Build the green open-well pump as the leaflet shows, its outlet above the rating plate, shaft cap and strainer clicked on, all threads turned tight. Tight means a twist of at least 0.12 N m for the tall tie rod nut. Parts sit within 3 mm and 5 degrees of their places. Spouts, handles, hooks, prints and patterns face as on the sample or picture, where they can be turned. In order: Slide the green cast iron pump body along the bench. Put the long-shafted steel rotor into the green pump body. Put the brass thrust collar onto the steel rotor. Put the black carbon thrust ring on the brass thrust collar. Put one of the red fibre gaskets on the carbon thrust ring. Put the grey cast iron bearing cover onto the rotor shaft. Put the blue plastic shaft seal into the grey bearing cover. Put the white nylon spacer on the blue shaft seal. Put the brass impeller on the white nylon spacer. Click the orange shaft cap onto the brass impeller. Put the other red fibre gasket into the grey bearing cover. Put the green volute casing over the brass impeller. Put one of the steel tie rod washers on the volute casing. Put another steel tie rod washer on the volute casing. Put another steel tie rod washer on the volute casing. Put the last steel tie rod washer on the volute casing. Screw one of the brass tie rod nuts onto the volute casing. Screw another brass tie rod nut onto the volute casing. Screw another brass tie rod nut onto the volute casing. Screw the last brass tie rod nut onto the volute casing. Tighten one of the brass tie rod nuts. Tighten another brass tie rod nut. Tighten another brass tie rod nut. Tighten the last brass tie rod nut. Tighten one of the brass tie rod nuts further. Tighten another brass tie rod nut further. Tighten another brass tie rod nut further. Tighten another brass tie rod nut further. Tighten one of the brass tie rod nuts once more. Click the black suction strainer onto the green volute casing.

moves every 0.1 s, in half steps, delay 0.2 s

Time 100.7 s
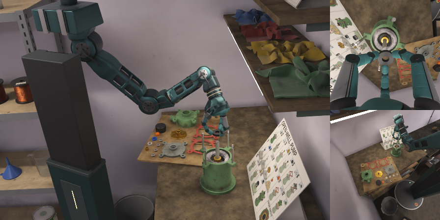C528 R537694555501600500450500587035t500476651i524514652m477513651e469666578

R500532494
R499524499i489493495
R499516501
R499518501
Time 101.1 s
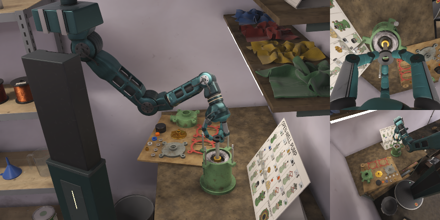C528 R537701553499600500451499587035t500476651i523514652m477513651e467667577

R500528500
R500546500
R500560500
R500566500
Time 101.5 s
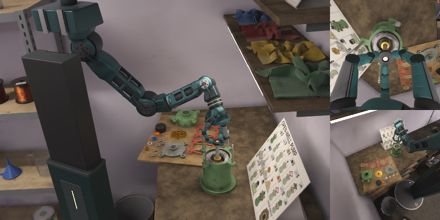C528 R537705553499600500451499587035t500476651i523513651m477513651e466668577

R500564500
R497552500
R497534500
R500516500
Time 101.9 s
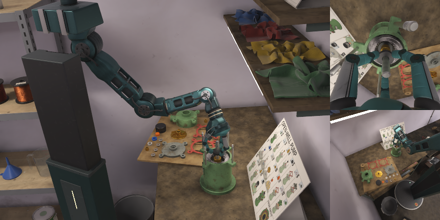C528 R537718553499600500451499587035t500476651i523513651m477513651e464670578

R500506500
hold
hold
R500502500t500504499i494497498m505497498
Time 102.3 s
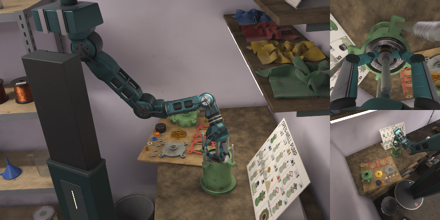C528 R537723553499600500451499587035t500476651i523513651m477513651e463670578

Rt500501500i499500500m501500500
Rt500499500i501500500m499501500
Rt500498500i501501500m498501500
Rt500497500i502501500m498501500
R500500500t500496500i502501500m497502500
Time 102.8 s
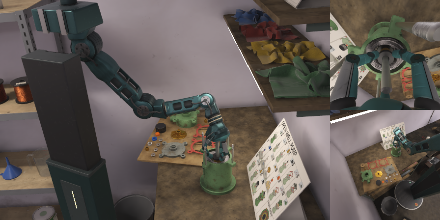C528 R537723553500600500451499587037t500475652i525514652m477513651e463670578

R500488500i503502500m496502501
R500472500t500496501
R500448500t500496501i501500500
R500428500
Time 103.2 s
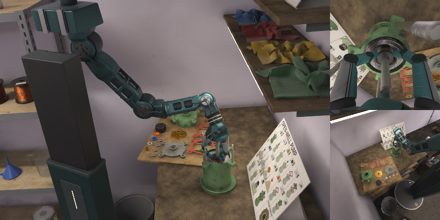C528 R536722553499600500451499587042t500472651i526515652m474515651e463670578

R500414500
R500408500t500499500
R500418500i501500501
R501436501
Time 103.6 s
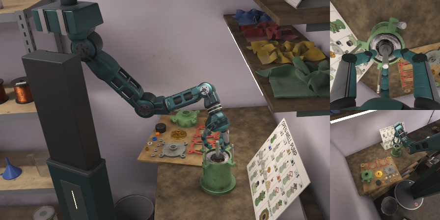C528 R537709553500600500451500587046t500469652i527516652m473516652e465669577

R501464501
hold
hold
hold
